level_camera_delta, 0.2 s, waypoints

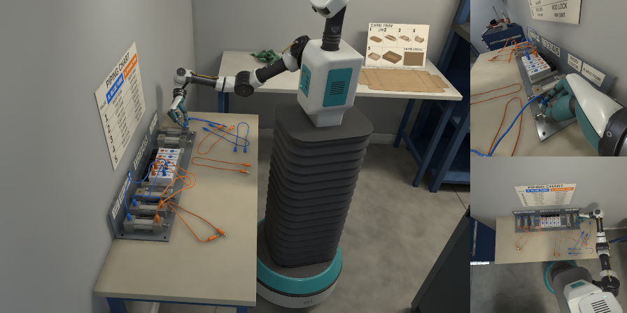R -227 926 1436, 47 71 -52, -72 -3 -70, 2, tips 16 34 124, 16 58 125, 7 45 62, -10 43 56, -22 42 51. Base. Camera 1864, 1 61 79, 100 -2 0

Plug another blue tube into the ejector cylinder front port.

R500502500500500500498t499510497i502489496m500500500r500500500l501499500 B500500500
